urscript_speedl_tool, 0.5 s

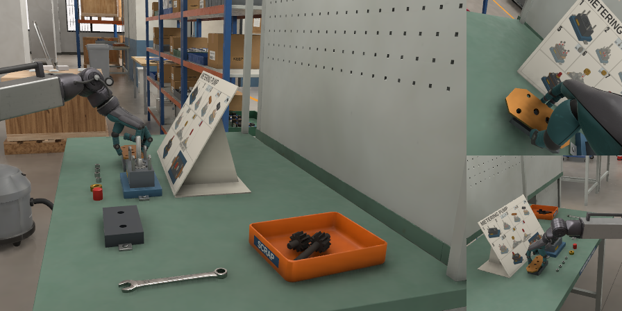R -287 345 1305, 1 100 0, 95 -1 30, 52, tips 15 13 122, 24 80 123, 6 80 123, -8 30 72, -17 30 63. Base. Camera 388, 1 26 97, 100 -3 0

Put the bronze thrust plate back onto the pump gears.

speedl(in_tool([-0.001, 0.002, -0.063, 0.00, 0.00, 0.00]), a=5)
rq_move(153)
set_thumb([0.000, 0.000, 0.000])
set_index([0.000, 0.000, 0.000])
set_middle([0.000, 0.000, 0.000])
set_ring([0.000, -0.003, -0.009])
set_little([0.000, 0.002, -0.006])
set_base([0.000, 0.000, 0.000])
